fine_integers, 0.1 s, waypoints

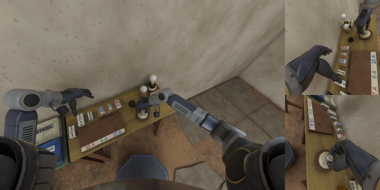R 435 -1 60, 0 0 -100, 19 98 0, 25, tips 15 26 124, 24 66 125, 6 66 125, -10 43 56, -22 42 51. L 379 300 245, 0 0 -100, -91 42 0, 96, tips 15 12 123, 21 -106 124, 4 -106 125, -13 -107 122, -28 -104 102. Base. Head 0 55. Camera 105 1 737, 56 0 -83, 0 -100 0
43511,-128,6011,3041,31267,42,2488,1536,2603,12400,2394,6575,12500,623,6608,12493,-998,4310,5590,-2177,4156,5146,37946,29984,24517,16866,-26498,-28,9600,1503,1200,12308,2111,-10566,12423,399,-10620,12530,-1255,-10690,12154,-2815,-10437,10222,0,0,0,-2,9686

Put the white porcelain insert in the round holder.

43662,-360,6897,2862,31278,49,3552,1538,1878,12400,2399,7353,12499,621,7390,12490,-998,4210,5790,-2177,4056,5346,37968,29908,24519,16848,-26473,78,9600,1503,1200,12308,2110,-10567,12423,399,-10620,12530,-1255,-10690,12154,-2815,-10437,10222,28,1,4,21,9674
